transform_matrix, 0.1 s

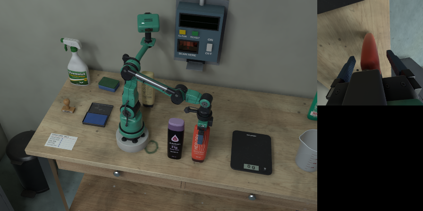R 300 -50 171, 0 0 -100, -4 -100 0, 76. Camera 310 -984 1215, -14 70 -70, 98 20 0
matrix: 0.999 -0.035 -0.002 0.300 -0.035 -0.999 0.001 -0.050 -0.002 -0.001 -1.000 0.171; gripper: 0.076

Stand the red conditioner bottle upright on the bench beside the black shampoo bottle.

matrix: 0.999 -0.035 -0.003 0.300 -0.035 -0.999 0.000 -0.050 -0.003 0.000 -1.000 0.187
